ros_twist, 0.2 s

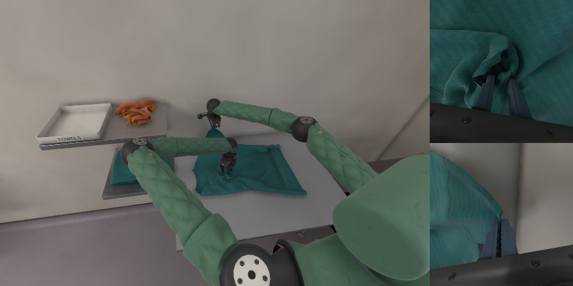R 990 234 156, 21 0 -98, 94 27 20, 3. L 744 168 24, 0 0 -100, 67 -74 0, 22. Base. Camera -29 343 966, 73 -9 -67, -11 -99 2

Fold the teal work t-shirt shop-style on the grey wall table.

right_twist: {linear: {x: 0.000, y: 0.000, z: 0.000}, angular: {x: 0.00, y: 0.00, z: 0.00}}
right_gripper: {position: 0.000}
left_twist: {linear: {x: 0.007, y: -0.003, z: 0.004}, angular: {x: -0.01, y: 0.01, z: 0.00}}
left_gripper: {position: 0.012}
cmd_vel: {linear: {x: 0.000, y: 0.000}, angular: {z: 0.00}}
